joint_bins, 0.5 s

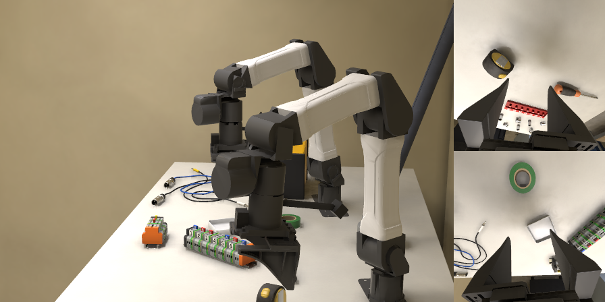R joints 27 8 96 76 89 28, 291 -153 123, 0 2 -100, 1 100 2, 75. L joints -31 2 102 72 89 -27, 275 448 121, 7 3 -100, -6 100 3, 75. Camera 434 1643 630, -5 -97 -24, -100 5 -1

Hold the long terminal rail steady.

128 128 128 128 128 128 255 142 123 134 115 127 133 255
